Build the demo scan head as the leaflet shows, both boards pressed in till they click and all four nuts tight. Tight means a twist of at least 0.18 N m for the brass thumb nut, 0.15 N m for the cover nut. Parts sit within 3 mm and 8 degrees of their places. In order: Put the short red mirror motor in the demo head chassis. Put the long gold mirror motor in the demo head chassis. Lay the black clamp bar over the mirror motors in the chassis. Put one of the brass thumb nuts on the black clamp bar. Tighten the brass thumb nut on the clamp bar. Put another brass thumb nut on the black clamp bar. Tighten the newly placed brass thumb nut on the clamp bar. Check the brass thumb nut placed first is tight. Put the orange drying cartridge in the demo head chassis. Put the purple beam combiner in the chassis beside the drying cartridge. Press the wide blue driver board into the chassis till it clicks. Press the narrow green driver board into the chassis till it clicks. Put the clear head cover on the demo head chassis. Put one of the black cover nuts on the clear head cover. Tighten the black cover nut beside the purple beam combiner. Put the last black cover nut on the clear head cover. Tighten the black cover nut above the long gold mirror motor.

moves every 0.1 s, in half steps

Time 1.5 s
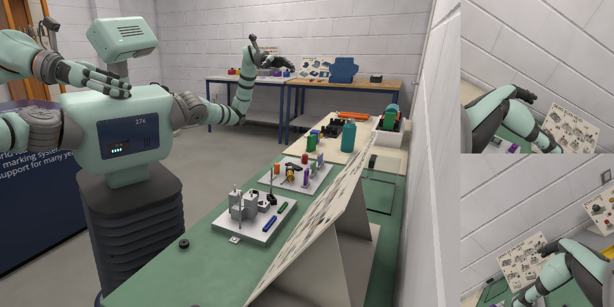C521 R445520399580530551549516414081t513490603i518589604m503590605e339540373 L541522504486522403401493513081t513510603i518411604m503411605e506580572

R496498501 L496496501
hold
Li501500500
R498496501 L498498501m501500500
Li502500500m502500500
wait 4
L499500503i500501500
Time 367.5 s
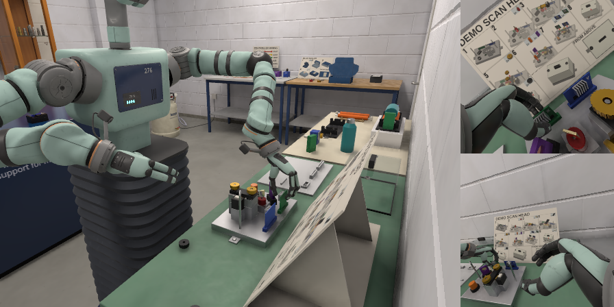C521 R466567390554557562575501434036t513515604i520563605m506563605e351544374 L536602430492599486414500551024t513479604i518442606m504443606e526520512

hold
hold
hold
hold
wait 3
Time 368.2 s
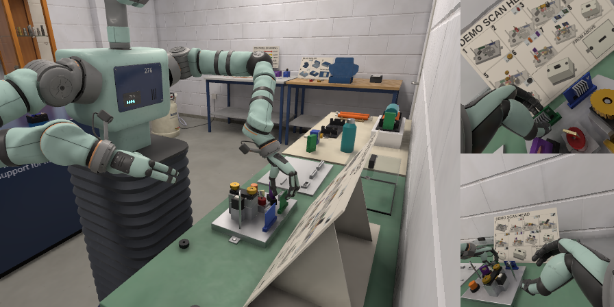C521 R466567390554557562575501434036t513515604i520563605m506563605e351544374 L536602430492599486414500551024t513479604i518442606m504443606e526520512

hold
hold
hold
hold
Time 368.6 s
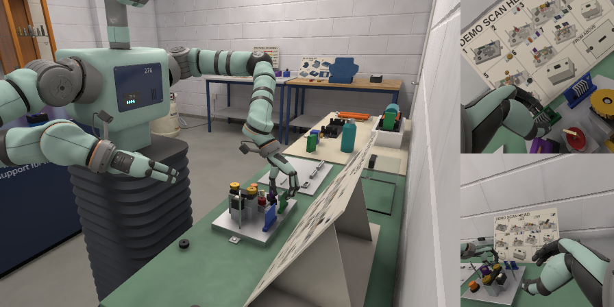C521 R466567390554557562575501434036t513515604i520563605m506563605e351544374 L536602430492599486414500551024t513479604i518442606m504443606e526520512

hold
hold
hold
hold
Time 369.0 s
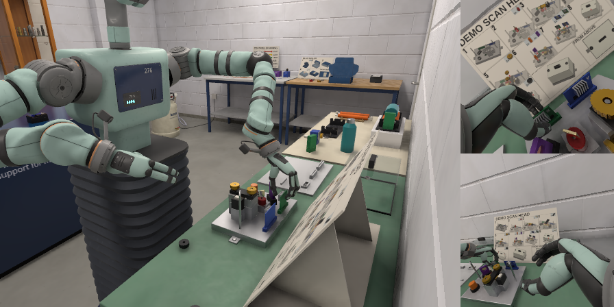C521 R466567390554557562575501434036t513515604i520563605m506563605e351544374 L536602430492599486414500551024t513479604i518442606m504443606e526520512

hold
hold
hold
hold
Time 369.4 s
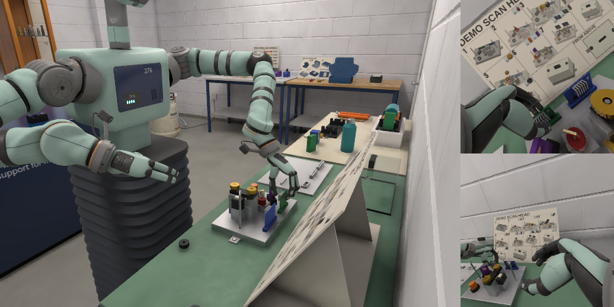C521 R466567390554557562575501434036t513515604i520563605m506563605e351544374 L536602430492599486414500551024t513479604i518442606m504443606e526520512

hold
hold
hold
hold
hold
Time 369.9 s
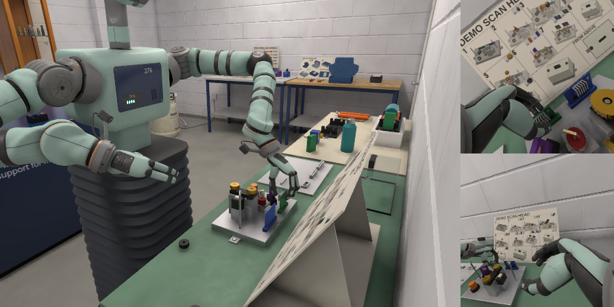C521 R466567390554557562575501434036t513515604i520563605m506563605e351544374 L536602430492599486414500551024t513479604i518442606m504443606e526520512

hold
hold
hold
hold
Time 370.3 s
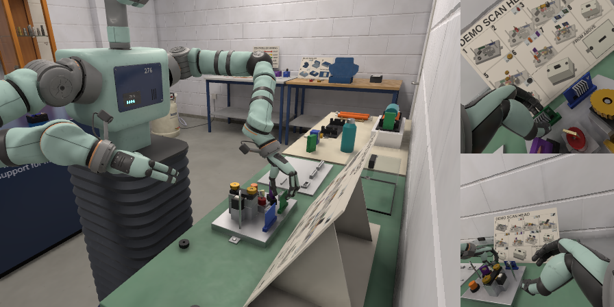C521 R466567390554557562575501434036t513515604i520563605m506563605e351544374 L536602430492599486414500551024t513479604i518442606m504443606e526520512

hold
hold
hold
hold
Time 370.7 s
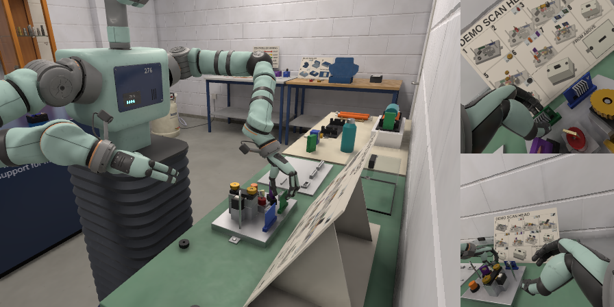C521 R466567390554557562575501434036t513515604i520563605m506563605e351544374 L536602430492599486414500551024t513479604i518442606m504443606e526520512

hold
hold
hold
hold
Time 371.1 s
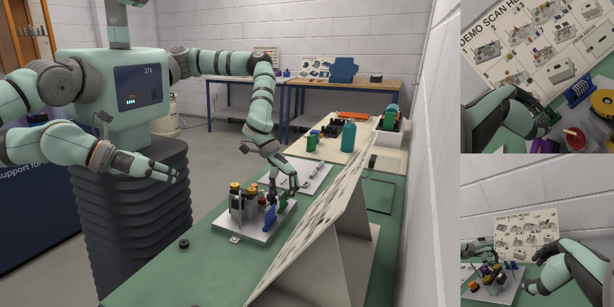C521 R466567390554557562575501434036t513515604i520563605m506563605e351544374 L536602430492599486414500551024t513479604i518442606m504443606e526520512

hold
hold
hold
hold
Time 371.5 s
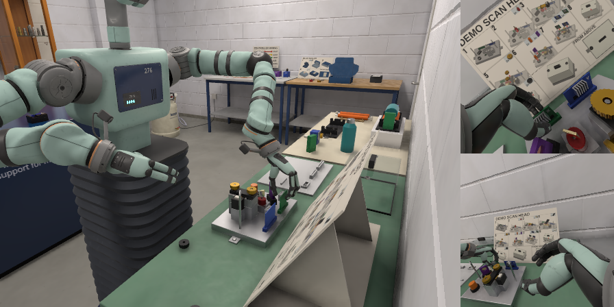C521 R466567390554557562575501434036t513515604i520563605m506563605e351544374 L536602430492599486414500551024t513479604i518442606m504443606e526520512

hold
hold
hold
hold
L500478504t500501501i500498500m500498500
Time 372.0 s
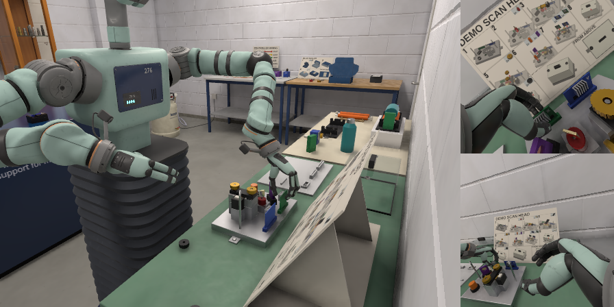C521 R466567390554557562575501434036t513515604i520563605m506563605e351544374 L536602430492599486414500551024t513479604i518442606m504443606e526520512

L502458506t500507501i500493500m500492500
L505448509498498501500t500512500i500487500m500487500
L509448512497494499500t500516500i500484500m500484500
L514464516495490498500t500518500i500482500m500483500
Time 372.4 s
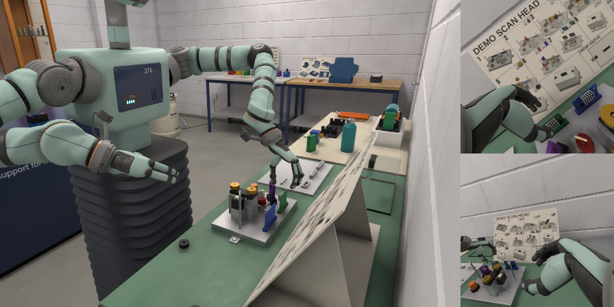C521 R466567390554557562575501434036t513515604i520563605m506563605e351544374 L537594431492598485413501550042t513487605i518433606m504433606e527513515

L519480516493488498500t500516500i500485500m500485500
L527490520489482500500
L532492522487478499500
L529492521488480496500
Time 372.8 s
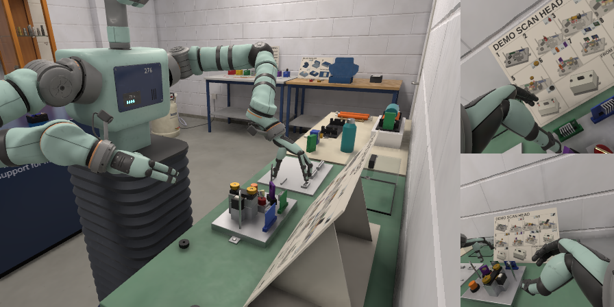C521 R466567390554557562575501434036t513515604i520563605m506563605e351544374 L542590434495597477408505539077t513505605i518415606m503416606e528514520

L524494519490482497500
L524494519490482497500
L525492521490482495500
L527492522488482496500
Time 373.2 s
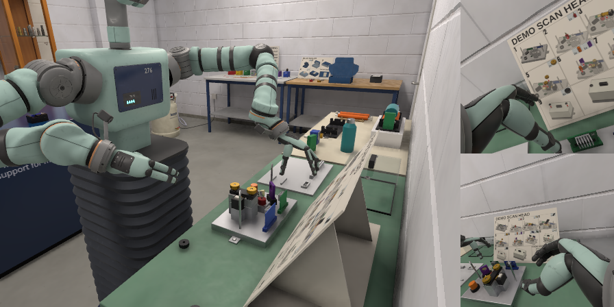C521 R466567390554557562575501434036t513515604i520563605m506563605e351544374 L549589438503595468403511524078t513506605i518415606m503416606e529515524

L527494522489480498500
L523496517491482499500e499486496
L523494517490484497500e495466481
L526492518489480498500e492454478
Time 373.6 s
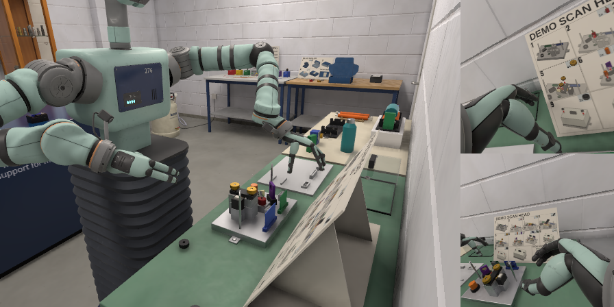C521 R466567390554557562575501434036t513515604i520563605m506563605e351544374 L555588442509592462401513509078t513506605i518415606m503416606e529512524

L527492520489478498500e488452468
L524492519490482497500e488462468
L521492518492484496500e489468476
L525492521490482497500e486472475
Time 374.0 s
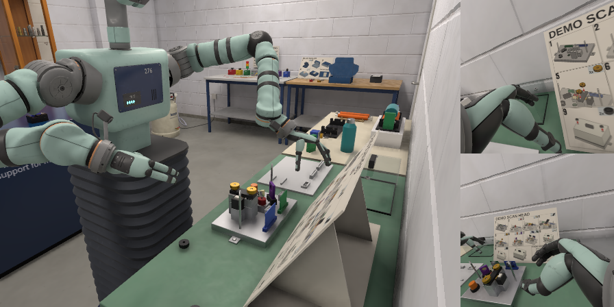C521 R466567390554557562575501434036t513515604i520563605m506563605e351544373 L561587445516588456401515494078t513506605i518415606m503416606e526503518

L529492521488478496500e490480478
L526492518490480497500e494492483
L524494519490482497500e496496489
L524494519490482497500e499500496
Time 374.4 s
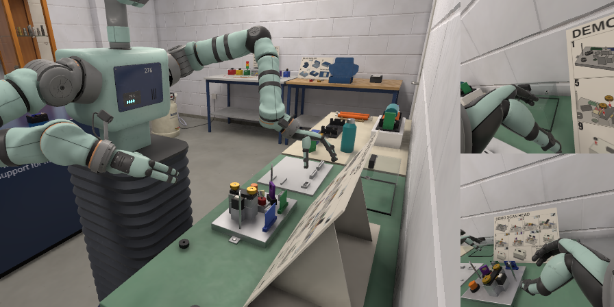C521 R466567390554557562575501434036t513515604i520563605m506563605e351544374 L566586448524584452403516480078t513506605i518415606m503416606e525500515

L524494519490482497500e500506496
L526492518489482498500e501506497
L529492519488480496500e503508501
L524494519490482497500
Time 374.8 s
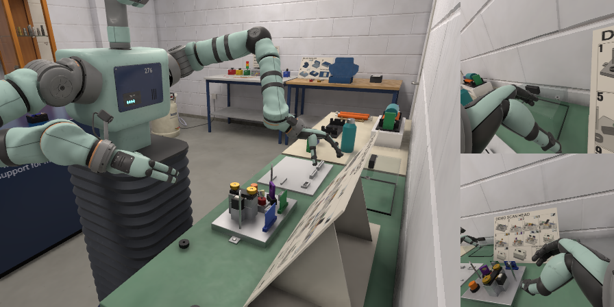C521 R466567390554557562575501434036t513515604i520563605m506563605e351544374 L574584452534579449408516463078t513506605i518415606m503416606e525501515

L521494518490484497500
L524492519490482497500
L527494520489478498500
L526494518489480498500
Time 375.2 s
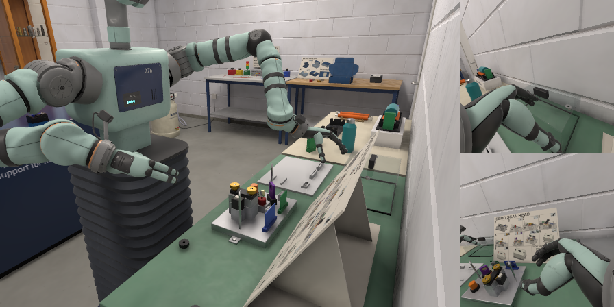C521 R466567390554557562575501434036t513515604i520563605m506563605e351544373 L579583456543574449415514449078t513506605i518415606m503416606e526503516

L523494517490484497500
L524492519490482495500
L527492520488480496500
L526492518489480498500
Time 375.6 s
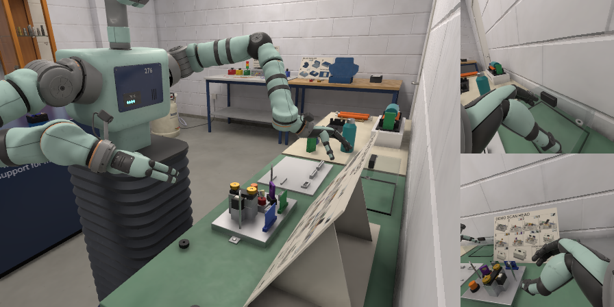C521 R466567390554557562575501434036t513515604i520563605m506563605e351544373 L586582459552569449423511437078t513506605i518415606m503416606e526505517

L523494517490482497500
L523494517490482497500
L525494516490482497500
L527494520488480496500
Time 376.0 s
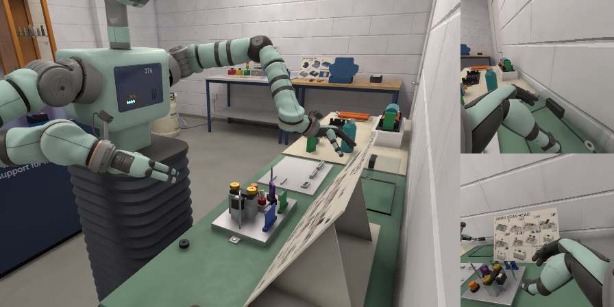C521 R466567390554557562575501434036t513515604i520563605m506563605e351544373 L592581463560564452433507426078t513506605i518415606m503416606e527508517

L529492521486478497500
L531492520488478496500
L529492519488480496500
L518494513493488498500
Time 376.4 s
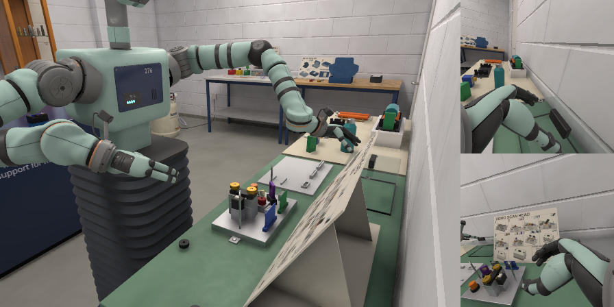C521 R466567390554557562575501434036t513515604i520563605m506563605e351544374 L599580467569558456446501416078t513506605i518415606m503416606e527511516

L505496507
hold
hold
hold
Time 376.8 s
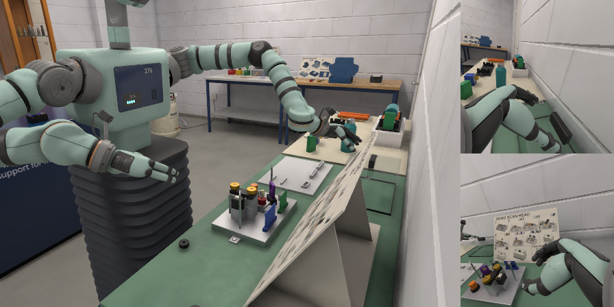C521 R466567390554557562575501434036t513515604i520563605m506563605e351544374 L599580467569558457448500415078t513506605i518415606m503416606e527512516

hold
hold
hold
hold
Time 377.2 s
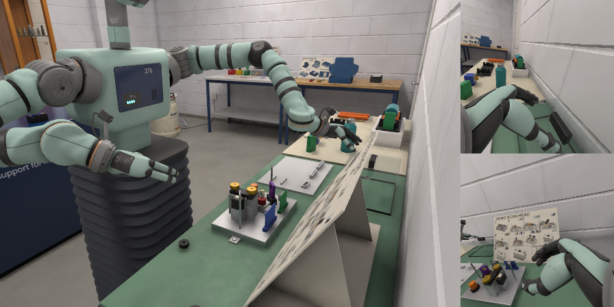C521 R466567390554557562575501434036t513515604i520563605m506563605e351544374 L599580467569558457448500415078t513506605i518415606m503416606e527512516

hold
hold
hold
hold
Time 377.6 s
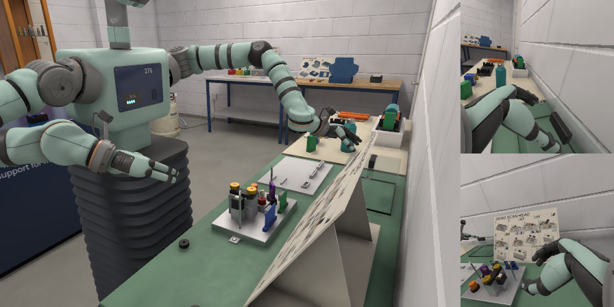C521 R466567390554557562575501434036t513515604i520563605m506563605e351544374 L599580467569558457448500415078t513506605i518415606m503416606e527512516

hold
hold
hold
hold
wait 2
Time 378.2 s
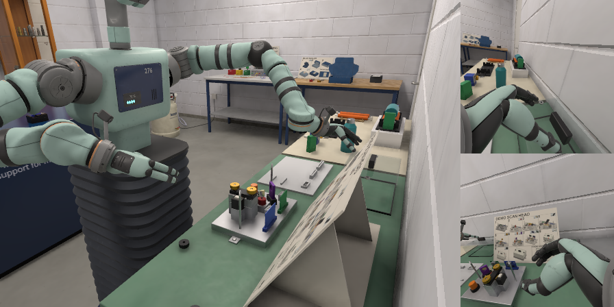C521 R466567390554557562575501434036t513515604i520563605m506563605e351544374 L599580467569558457448500415078t513506605i518415606m503416606e527512516

hold
hold
hold
hold
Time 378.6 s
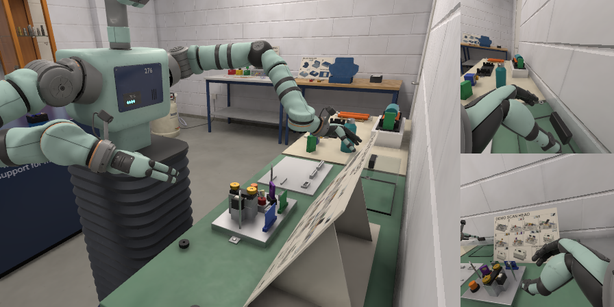C521 R466567390554557562575501434036t513515604i520563605m506563605e351544374 L599580467569558457448500415078t513506605i518415606m503416606e527512516

hold
hold
hold
L501498502i500499500
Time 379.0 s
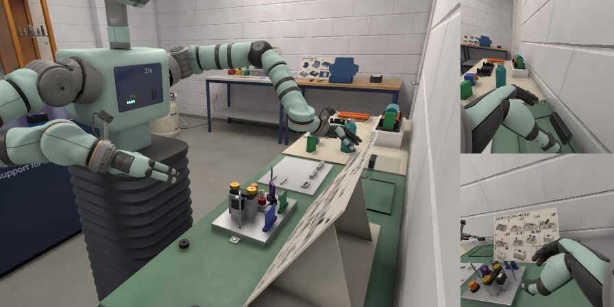C521 R466567390554557562575501434036t513515604i520563605m506563605e351544374 L600580467569558457448500415078t513506605i518415606m503416606e527512516

L507504497t500497500i500503500m500503500
L518512491i500503500
L527520486i500502500
L532524482499500498500i500498499
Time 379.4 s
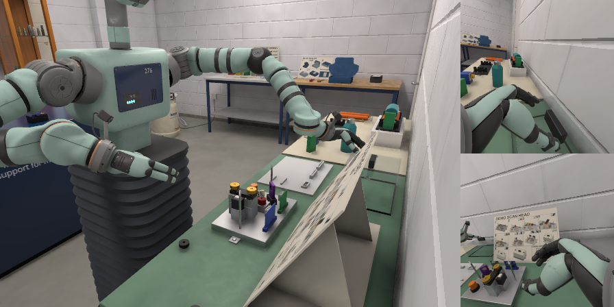C521 R466567390554557562575501434036t513515604i520563605m506563605e351544373 L604584465569558457448500415070t513503605i518421607m503418606e526517513

L528524483i500496498
L525520486t500501500i500494499m500499500
L521514488t500493501i500496499m500502500
L516512492t500501500i500495499m500500499
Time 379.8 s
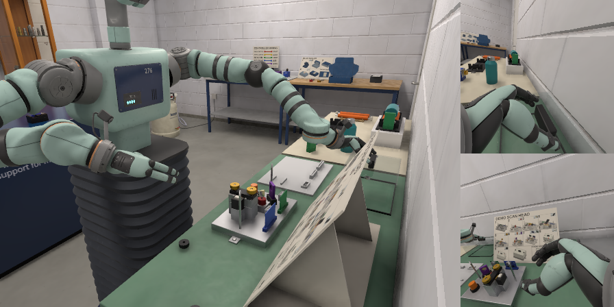C521 R466567390554557562575501434036t513515604i520563605m506563605e351544374 L610588461570558457448500415070t513500605i518417606m503419606e524527507

Lt500501499i500501499
Lt500496500m500501500
L499496503t501484501i500508502m500505501
Lt500502500i500498499m500499501
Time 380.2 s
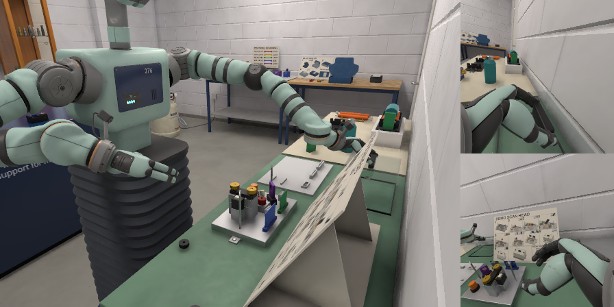C521 R466567390554557562575501434036t513515604i520563605m506563605e351544374 L611589461570557457448500415060t513495606i517423607m504422606e523530506

Li500496498m500498500
Lt500508499i500494498
L499498503t500504499i501493497
Li501495497
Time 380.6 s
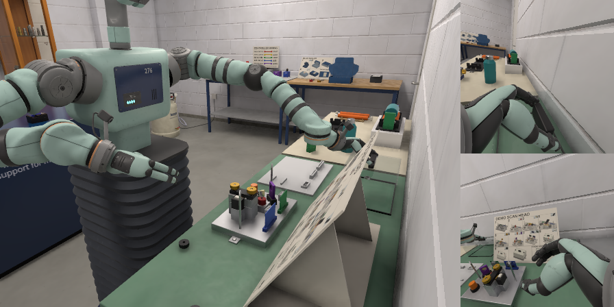C521 R466567390554557562575501434036t513515604i520563605m506563605e351544374 L611589461570557457448500415071t513503605i518419607m503419605e523530506

Li500497498
Li500501499
hold
Lt500499500
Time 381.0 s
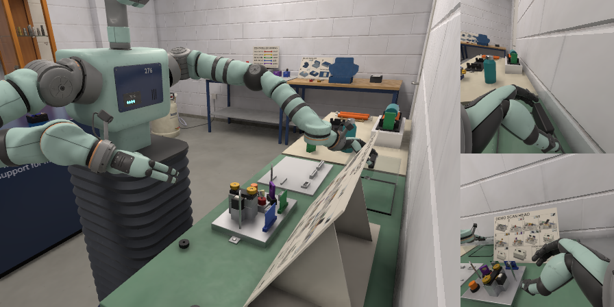C521 R466567390554557562575501434036t513515604i520563605m506563605e351544374 L611589460570557457448500415072t513503604i518418605m503419605e523530506

Lt500494500i500505500m500505500
hold
Lt500495500i500505500m500505500
Lt500495500i500505500m500505500
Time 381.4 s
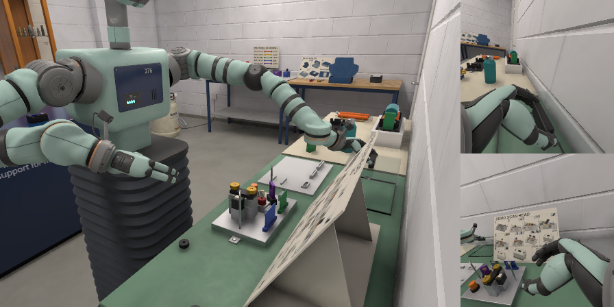C521 R466567390554557562575501434036t513515604i520563605m506563605e351544374 L611589461570557457448500415060t513496604i518424605m504424605e523530506

Lt500495500i500505500m500505500
Lt500495500i500505500m500505500
Lt500497500i500502500m500501499
Lt500492500i500505500m500502499
Lt500486499i500508500m500504499
Lt501485499i500509500
L497486503t501485499i500510500m500506500
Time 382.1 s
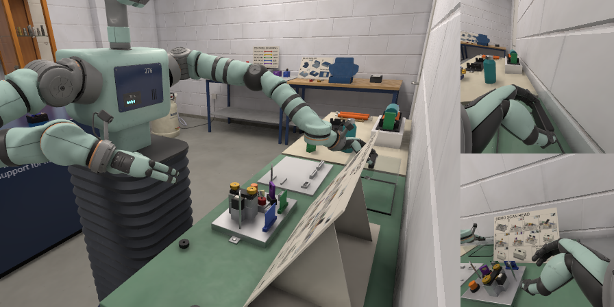C521 R466567390554557562575501434036t513515604i520563605m506563605e351544374 L611589460570557457448500415056t513494604i518426605m504426605e523530506

L497468503i499511500
L493456505
L485452510
L476456511
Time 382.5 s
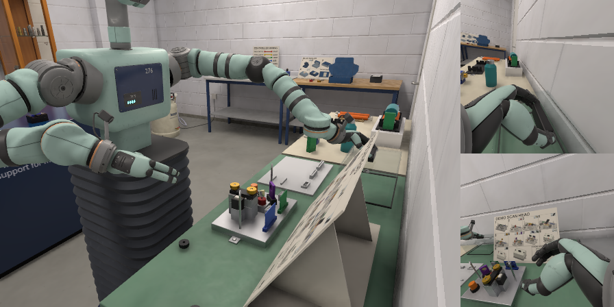C521 R466567390554557562575501434036t513515604i520563605m506563605e351544374 L610582461570557457448500415055t511494604i517427605m503426605e525522509

L469464514
L458466520
L445458525
L445458525
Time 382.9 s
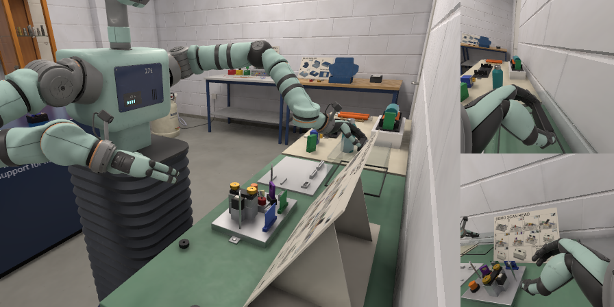C521 R466567390554557562575501434036t513515604i520563605m506563605e351544374 L602576464570557457448500415055t511494604i517427605m503426605e526509515

L454466519498498501500t504485499
L459470515
L459470515
L457470516
